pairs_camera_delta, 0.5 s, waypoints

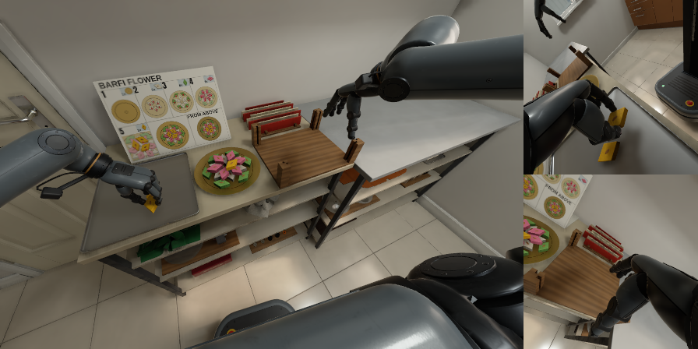R 222 -148 497, 0 67 74, -25 -72 65, 96, tips 17 -13 122, 29 106 123, 6 107 125, -18 107 121. L -328 76 514, -1 67 74, -99 12 -12, 15, tips 16 -24 123, 25 -67 125, 6 -44 72, -13 -40 64. Camera 501, 0 -67 -74

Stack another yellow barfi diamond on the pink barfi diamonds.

R: position x=+0 y=+0 z=+0 rotation rx=+0.0 ry=+0.1 rz=+0.1 | L: position x=+70 y=-69 z=+39 rotation rx=+0.1 ry=-12.8 rz=-14.6 grip=-14 thumb thumb_x=+1 thumb_y=-7 thumb_z=-1 index index_x=-1 index_y=+7 index_z=-2 middle middle_x=+0 middle_y=+0 middle_z=-5 ring ring_x=+0 ring_y=+0 ring_z=-4
